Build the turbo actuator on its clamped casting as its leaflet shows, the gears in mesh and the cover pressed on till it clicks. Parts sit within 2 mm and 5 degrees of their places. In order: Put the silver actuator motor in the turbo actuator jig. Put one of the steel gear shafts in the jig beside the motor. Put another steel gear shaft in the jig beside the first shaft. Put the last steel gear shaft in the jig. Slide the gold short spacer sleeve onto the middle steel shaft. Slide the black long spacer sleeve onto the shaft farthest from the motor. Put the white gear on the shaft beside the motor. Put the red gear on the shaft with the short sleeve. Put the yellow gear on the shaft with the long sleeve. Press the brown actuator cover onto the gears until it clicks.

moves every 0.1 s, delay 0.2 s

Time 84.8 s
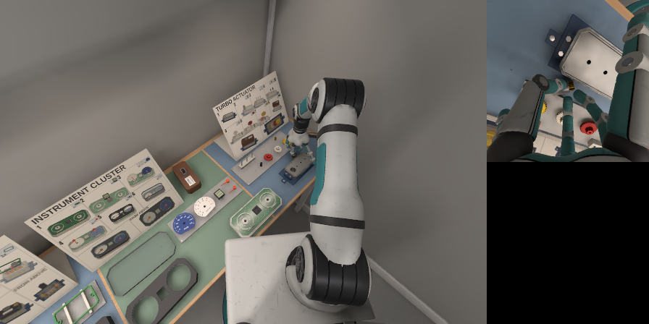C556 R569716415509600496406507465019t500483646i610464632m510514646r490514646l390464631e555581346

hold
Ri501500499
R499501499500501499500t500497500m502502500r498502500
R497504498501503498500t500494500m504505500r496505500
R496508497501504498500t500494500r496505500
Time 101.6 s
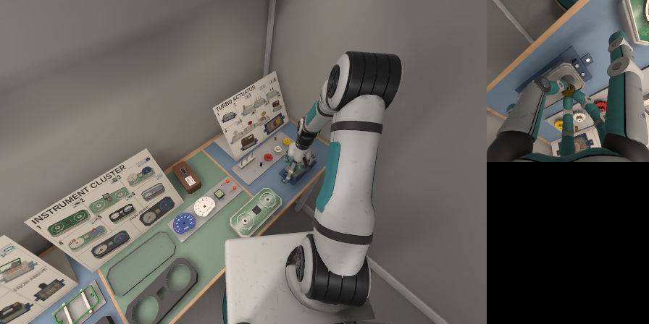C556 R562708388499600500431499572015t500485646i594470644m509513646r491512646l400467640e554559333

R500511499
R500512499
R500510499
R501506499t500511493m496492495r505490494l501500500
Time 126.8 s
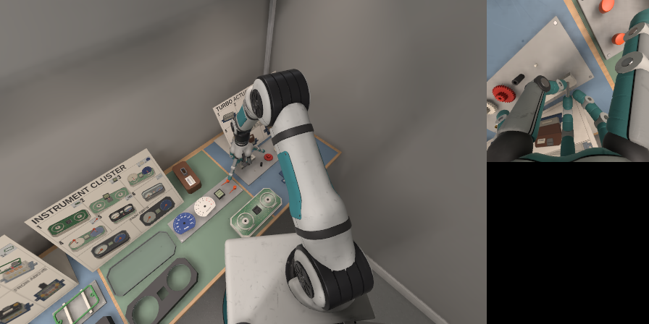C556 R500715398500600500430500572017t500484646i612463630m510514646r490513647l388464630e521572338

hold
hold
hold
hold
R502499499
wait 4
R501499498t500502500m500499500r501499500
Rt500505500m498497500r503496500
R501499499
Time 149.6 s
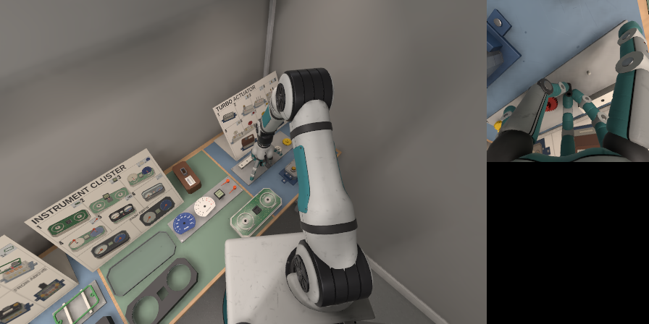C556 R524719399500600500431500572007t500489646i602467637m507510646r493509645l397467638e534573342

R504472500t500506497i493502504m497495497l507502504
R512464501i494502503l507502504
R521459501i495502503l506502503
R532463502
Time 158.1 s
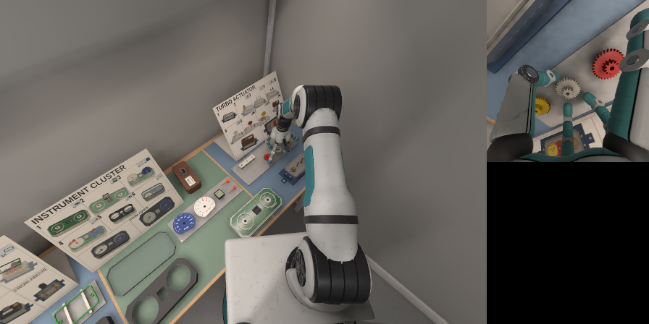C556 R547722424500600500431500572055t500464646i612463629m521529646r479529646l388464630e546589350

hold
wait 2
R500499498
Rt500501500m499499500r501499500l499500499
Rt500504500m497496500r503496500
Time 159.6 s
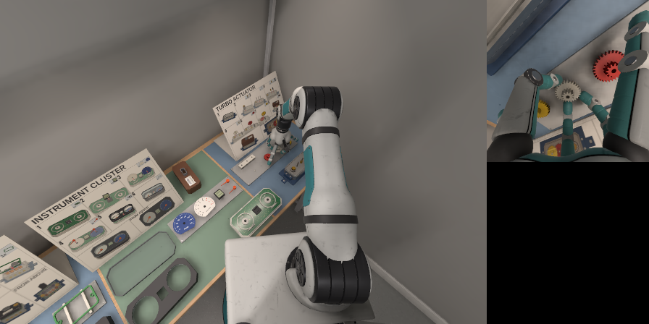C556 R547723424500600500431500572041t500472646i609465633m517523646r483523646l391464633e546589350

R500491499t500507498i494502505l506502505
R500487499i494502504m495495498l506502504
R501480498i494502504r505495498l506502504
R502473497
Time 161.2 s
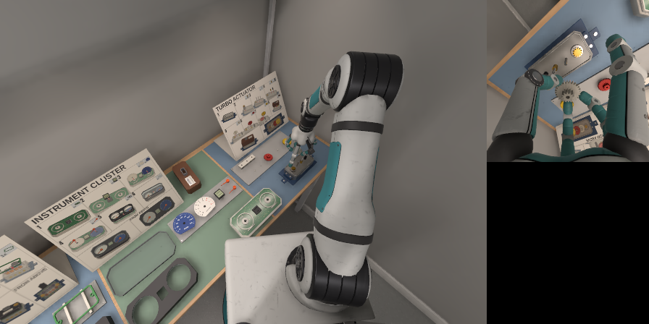C556 R567698399500600500431500572040t500473646i589471645m516523646r483523646l407470644e556559332

Rl502500501
R500501499
hold
hold
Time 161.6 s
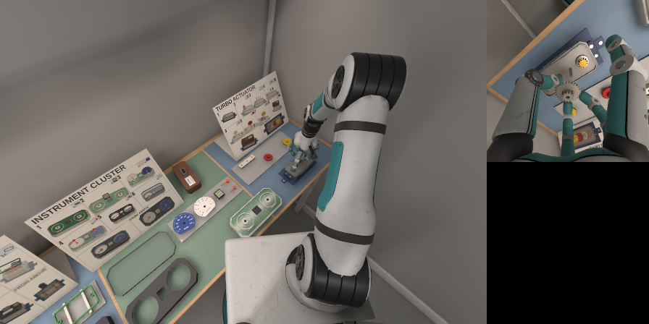C556 R568701398500600500431500572040t500473646i589471645m516523646r483523646l408470644e557560333

R500500497500502500500
R499501493500504500500
R498501491501505499500
R498501490501505499500
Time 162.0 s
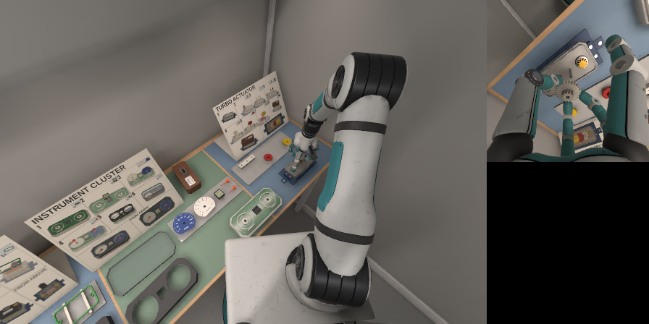C556 R568701396500600500433500574040t500473646i589471645m516523646r483523646l409470645e557560332

R498502491500504500500
R499503493500503500500
R500503496500502500500
R500503498
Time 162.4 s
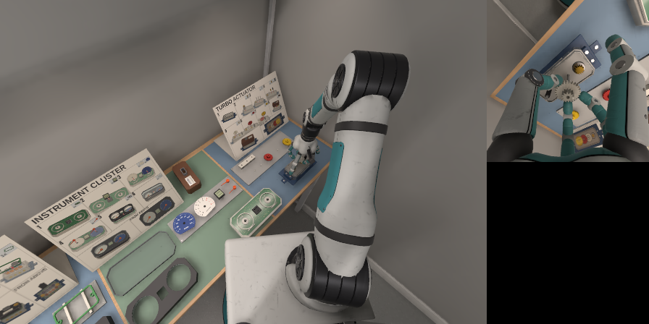C556 R567702393501600501438500578040t500473646i589471645m516523646r483523646l409470645e556559332

R500503499
R500503499
R501503499
R501503499
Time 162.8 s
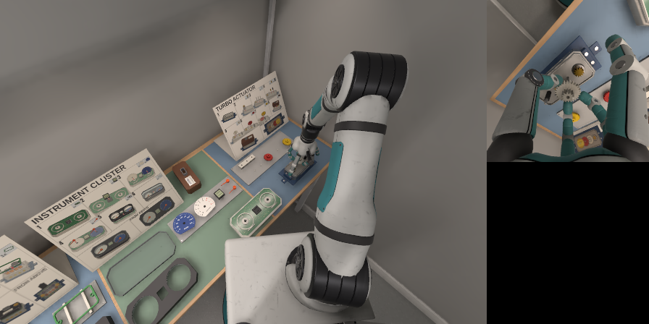C556 R567704393501600500438500579040t500473646i589471645m516523646r483523646l409470645e556559332

hold
hold
hold
R500504499m495496498r506495497
R500509500
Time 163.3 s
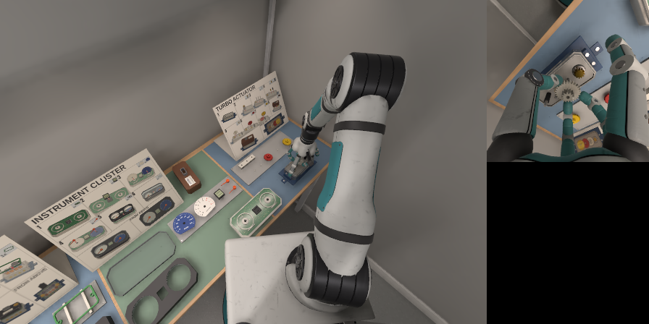C556 R567705393501600500438500579040t500473646i589471645m516523646r483523646l409470645e557560333

R500512500
R501513499
R501511499
R500509499
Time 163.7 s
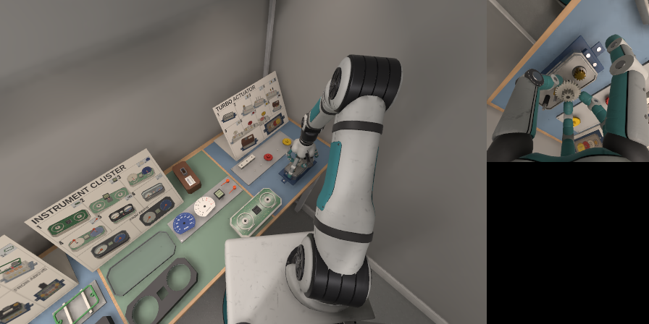C556 R567709393501600500438500579040t500473646i589471645m516523646r484524646l409470645e557563335

R500506499
R500505499t500505498m496496498r504495498
Rt500502499m499499499r501498499
R500501499t500499500m500501500r500501500
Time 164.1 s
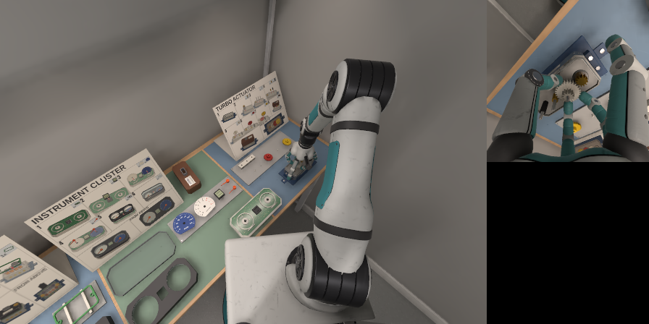C556 R567713393501600500438500579040t500473646i589471645m516523646r484524646l409470645e557566337

Rm500501500r500501500
Rt500499500m500501500r500501500
Rt500499500m501501500r500501500
Rt500496500i502500499m502502500r498503500l499500499
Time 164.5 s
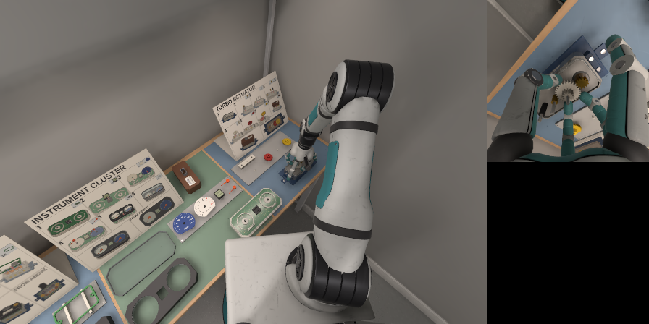C556 R567714393501600500438500579043t500472646i589471645m517525646r483525647l409470645e557566337

Rt500496500
R501499499t500495500r499501500
hold
Rt500499500i507497496l492498496
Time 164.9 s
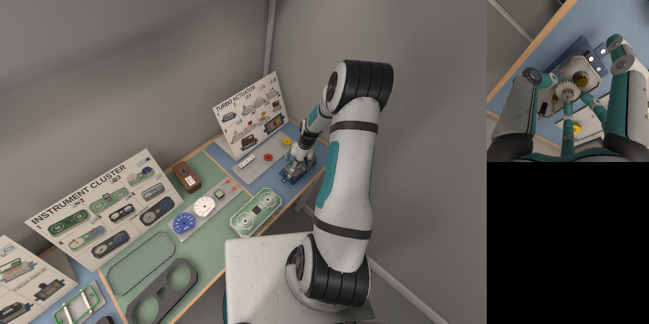C556 R567714393501600500438500579049t500468646i590471644m519526647r481527647l409470644e557566337

Ri511496493r499500500l486496491
Ri516495490l486495490
Rt500500501l488496491
Rl492497493
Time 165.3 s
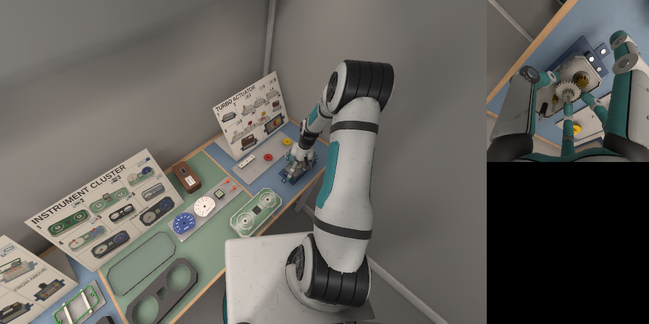C556 R567714393501600500438500579051t500466646i596469641m519527647r481527647l401468640e557566337

R500498499i506498495m501500500l495498496
R500494499i505498496l497499497
R500488499i504498496
R500479499
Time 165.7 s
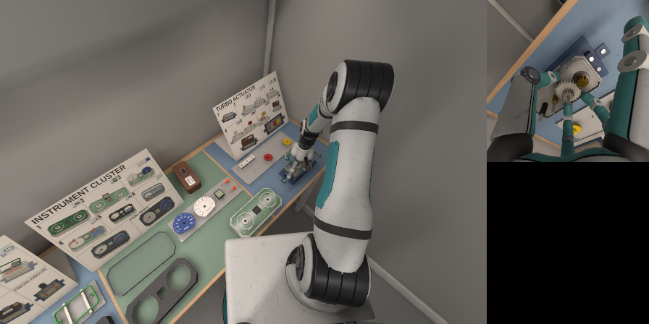C556 R567713393501600500438500579051t500466647i610465632m519527647r480527647l388463630e557565337

R499471500t500499500m501501500r499501500l496499497
R491472504t500497500m502503500r498503500l496499496
R480478510500499500500i502500498l497499497
R467487517500498500500
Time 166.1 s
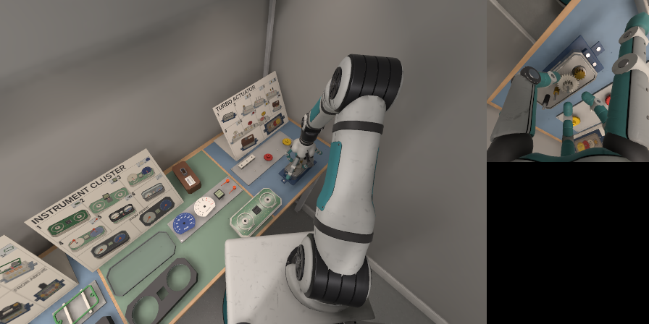C556 R566704394501600501438500579052t500466647i609464633m520527647r480528647l389464631e555559332

R458493522500497500500i502500498
R455500524500497500500i502499498
R456506523500497501500
R460519520500497501500
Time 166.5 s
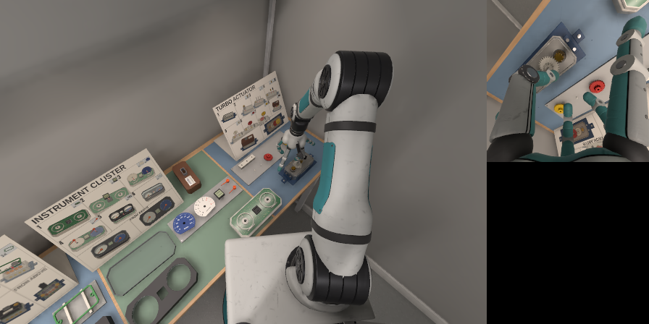C556 R551699402501600501436500577058t500463647i607465635m522529647r478530647l387463629e547561335

R467532517500497501500
R480541511500497501500
R491542505
R498532500501499501500
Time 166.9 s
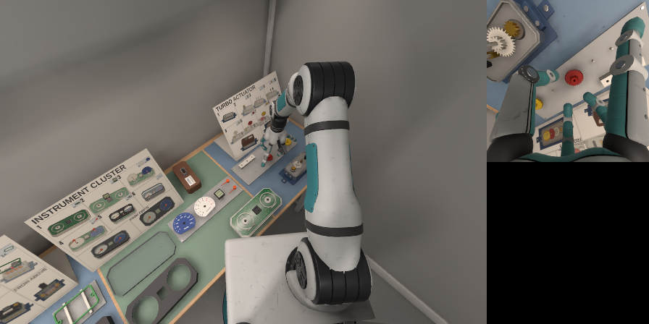C556 R535709410501600500432501574058t500463647i606465635m522530647r478530647l387463629e540573343

R501518498501499501500
R502508499
R501504499
R501502499
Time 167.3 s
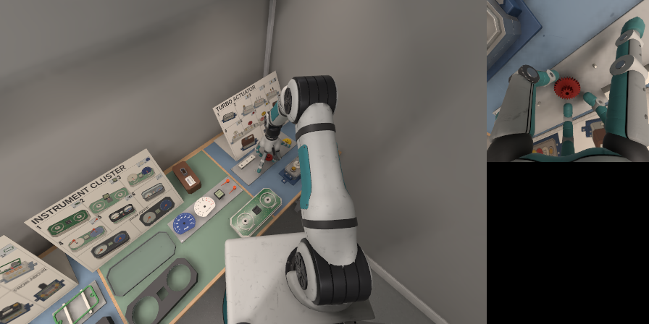C556 R534722411500600500431500572058t500463647i606465635m522530647r478530647l387463629e539580346

hold
hold
hold
hold
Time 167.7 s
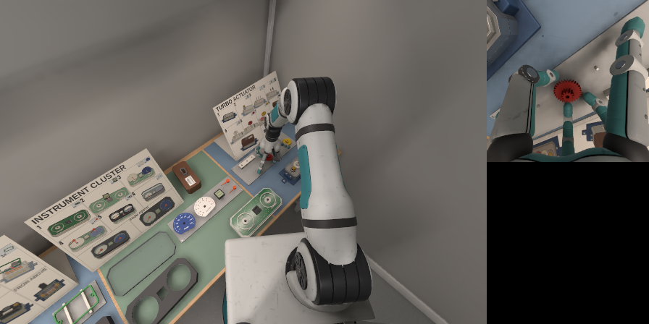C556 R534723411500600500431500572058t500463647i606465635m522530647r478530647l387463629e539581347

hold
R501499500
hold
R502499499
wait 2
R500499499
Rt500503500i506498494m499499500r501498500
Rt500506500m497496500r503495500
hold
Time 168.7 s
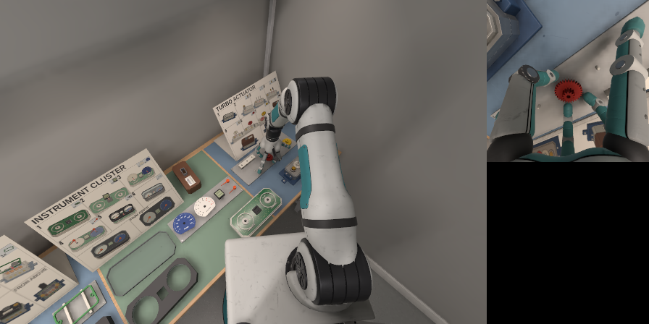C556 R534723411500600500431500572058t500463647i607465635m522530647r478530647l387463629e539581347

Rt500506500m497496500r503495500
Rm497496500r503496500
Rt500503498i504499496m499498499r502498499l501500501
Rt500506497i502499498m497496498r503496498l505502504
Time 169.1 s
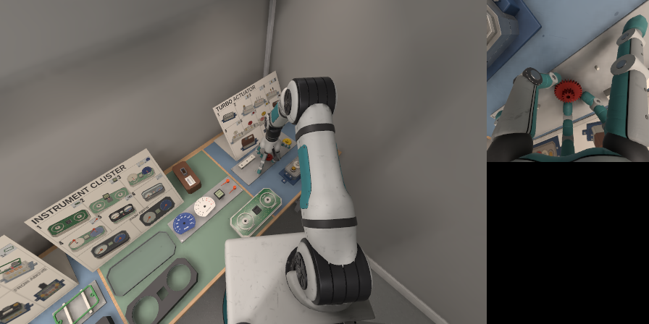C556 R534723411500600500431500572047t500469647i608465634m519526647r481525647l387463629e539581347

R501499499t500509496i499501501m496494497r504494497l506502505
Ri496501503m496495497r504495497l506502505
R501497499i495502504m495494497r505494497l506502505
R501494499i496501503l506502505
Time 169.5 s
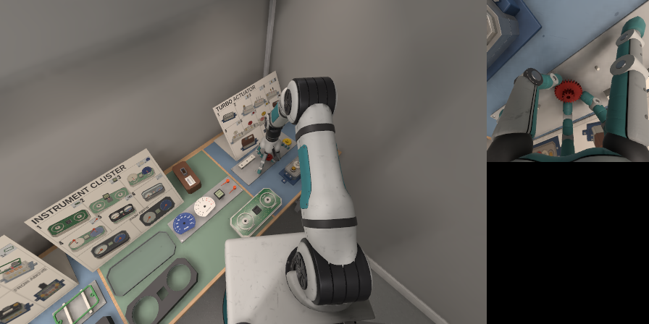C556 R534723411500600500431500572044t500471646i605466636m518525646r482524646l393465634e539581347

R501491499t500509497r504495498l506502504
R501487499l506502504
R501480499l506502504
R503472498i500501500m496493497l507502504
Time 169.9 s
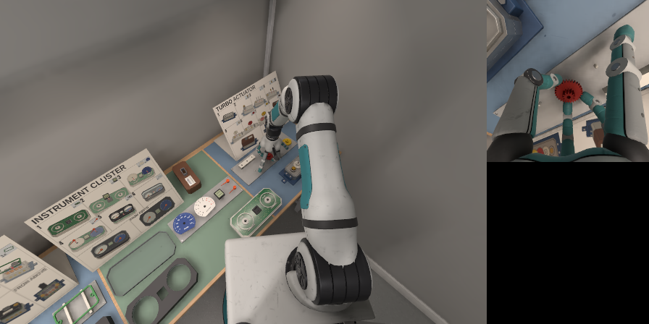C556 R534719411500600500431499572043t500471646i600467640m518525646r482524646l400467639e539578345

R509464497l507502504
R517459496
R528462494i502499499r505495497l505502502
R536470493
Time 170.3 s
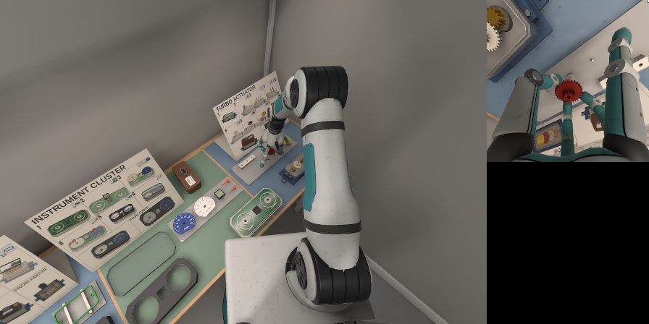C556 R538705410500600501431499572043t500471647i597469642m518525646r482524646l407470644e542568340

R542482492
R544491492
R546497491
R546500491
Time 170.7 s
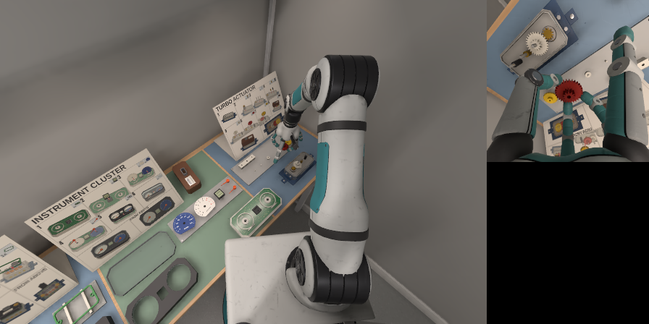C556 R555696407499600500431499572043t500471647i599468640m519525646r483523646l411471645e550561335

R542505491
R534508493
R520510496
R508509498
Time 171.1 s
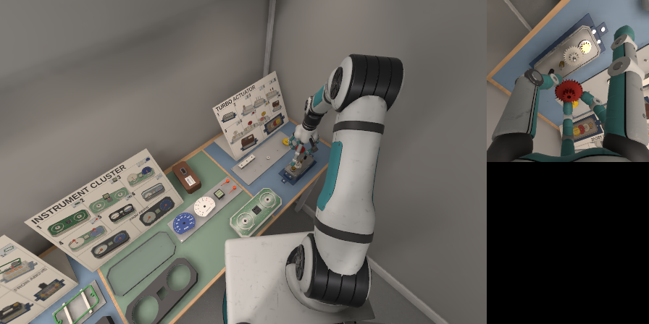C556 R571698404499600500431499572043t500471647i599468640m519525646r483523646l411471645e557562334

R502506498
hold
hold
hold
